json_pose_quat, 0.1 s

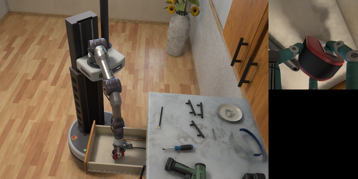R 464 -145 64, 21 -7 -98, -31 -95 1, 42, tips 0 -25 122, 26 15 123, -23 14 123. Camera 1175 -745 1461, -53 51 -68, 66 75 5
{"arm": {"position": [0.464, -0.145, 0.064], "rotation": [0.021, 0.981, -0.158, 0.108], "gripper": 0.042, "thumb": [0.000, -0.025, 0.122], "index": [0.026, 0.015, 0.123], "middle": [-0.023, 0.014, 0.123]}}

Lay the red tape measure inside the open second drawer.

{"arm": {"position": [0.461, -0.148, 0.049], "rotation": [0.022, 0.981, -0.160, 0.104], "gripper": 0.027, "thumb": [0.000, -0.013, 0.117], "index": [-0.007, 0.003, 0.107], "middle": [0.010, 0.002, 0.104]}}
